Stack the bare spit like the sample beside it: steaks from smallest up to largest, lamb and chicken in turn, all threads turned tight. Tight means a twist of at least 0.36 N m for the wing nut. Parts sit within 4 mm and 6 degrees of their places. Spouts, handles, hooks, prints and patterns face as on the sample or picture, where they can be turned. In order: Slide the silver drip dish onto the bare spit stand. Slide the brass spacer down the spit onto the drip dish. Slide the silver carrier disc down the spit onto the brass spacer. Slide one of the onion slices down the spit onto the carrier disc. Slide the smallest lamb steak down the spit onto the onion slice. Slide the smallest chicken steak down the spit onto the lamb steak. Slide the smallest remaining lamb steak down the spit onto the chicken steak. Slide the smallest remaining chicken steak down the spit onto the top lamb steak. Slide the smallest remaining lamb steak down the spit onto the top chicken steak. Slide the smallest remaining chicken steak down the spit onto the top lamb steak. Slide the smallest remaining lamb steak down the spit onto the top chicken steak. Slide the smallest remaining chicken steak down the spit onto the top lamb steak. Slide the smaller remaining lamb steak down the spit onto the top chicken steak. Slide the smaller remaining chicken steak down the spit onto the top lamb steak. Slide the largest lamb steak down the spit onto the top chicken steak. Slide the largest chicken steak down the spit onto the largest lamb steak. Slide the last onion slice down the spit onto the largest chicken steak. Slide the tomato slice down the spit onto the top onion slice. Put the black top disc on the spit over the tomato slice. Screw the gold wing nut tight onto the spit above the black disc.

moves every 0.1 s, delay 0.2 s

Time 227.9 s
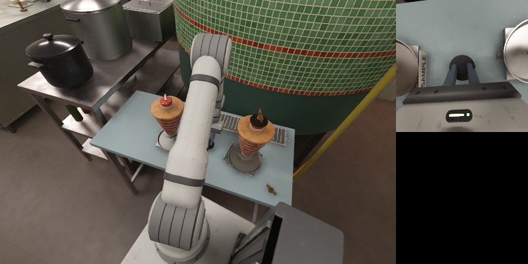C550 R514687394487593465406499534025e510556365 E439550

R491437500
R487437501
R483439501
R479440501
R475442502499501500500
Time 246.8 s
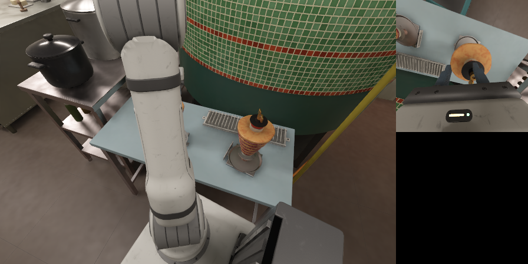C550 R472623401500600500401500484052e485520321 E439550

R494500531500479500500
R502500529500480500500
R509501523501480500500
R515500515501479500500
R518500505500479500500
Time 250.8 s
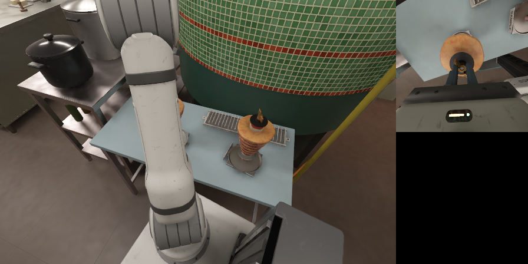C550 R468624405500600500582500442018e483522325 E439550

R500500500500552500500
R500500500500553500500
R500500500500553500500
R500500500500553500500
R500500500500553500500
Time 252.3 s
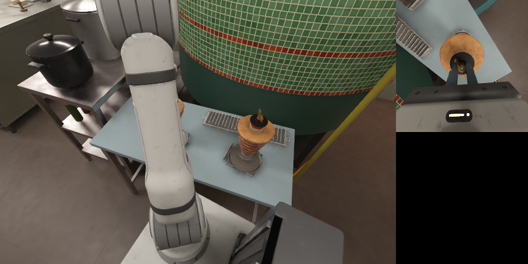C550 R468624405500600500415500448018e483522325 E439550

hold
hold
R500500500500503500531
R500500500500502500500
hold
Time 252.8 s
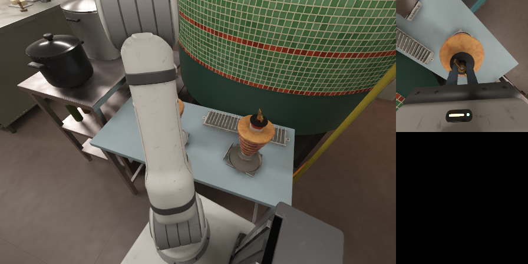C550 R468624405500600500409500458019e483522325 E439550

hold
hold
hold
R500500500500500500500
hold
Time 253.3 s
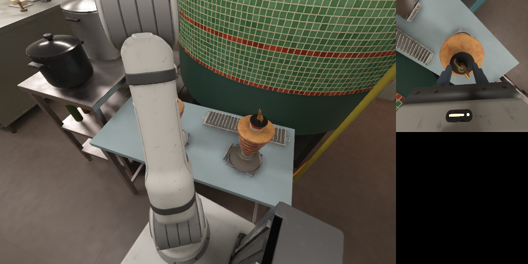C550 R468624405500600500409500459050e483522325 E439550

hold
R500489499
R500477499
R502467497
R504463494
R510466487
R515471481
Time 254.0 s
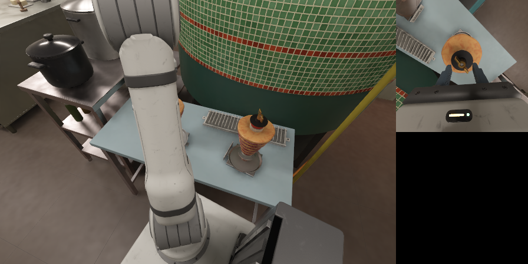C550 R468614404500600500409500459050e484519319 E439550

R517481478
R515489480
R509496488
hold
hold
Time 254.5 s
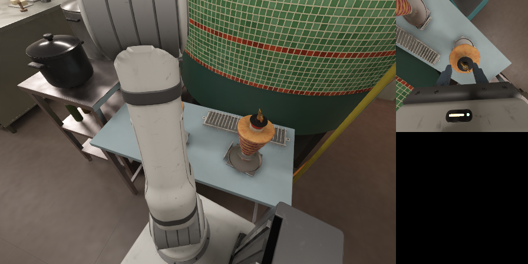C550 R475602395500600500409500459050e488515308 E439550

hold
hold
hold
hold
hold
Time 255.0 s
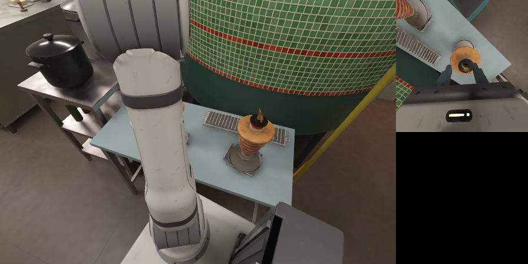C550 R476603394500600500409500459050e487515308 E439550

hold
hold
hold
hold
hold
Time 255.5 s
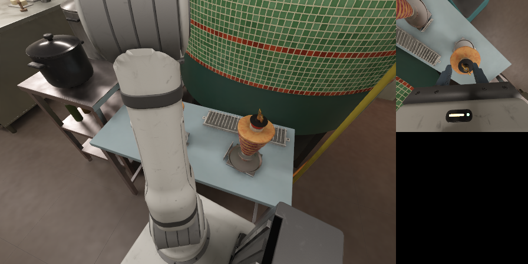C550 R476603394500600500409500459050e488515308 E439550

done
